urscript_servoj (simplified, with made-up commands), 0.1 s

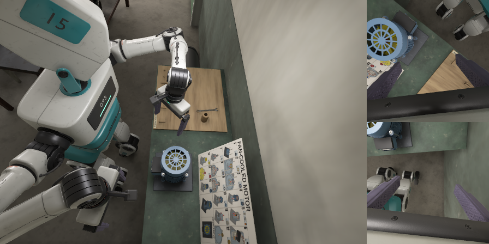R joints -3 123 36 115 -47 100 -139, 309 -315 357, 0 0 -100, 0 -100 0, 128. L joints 105 22 -77 96 112 -101 -43, 395 32 293, -7 -12 -99, -85 53 0, 128. Torso joints 373. Base. Camera 475 -338 1019, -2 47 -88, 97 22 9
right: servoj([-0.0599, 2.1387, 0.6197, 2.0145, -0.8173, 1.7370, -2.4285])
right: rq_move(0)
left: servoj([1.8282, 0.3759, -1.3374, 1.6670, 1.9466, -1.7658, -0.7452])
left: rq_move(0)
set_torso([0.373])
set_base([0.000, 0.000, 0.0000])

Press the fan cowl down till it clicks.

right: servoj([-0.0604, 2.1393, 0.6194, 2.0144, -0.8185, 1.7369, -2.4288])
left: servoj([1.8257, 0.4417, -1.3164, 1.7352, 1.9750, -1.7880, -0.7333])
set_base([0.000, 0.000, -0.0003])
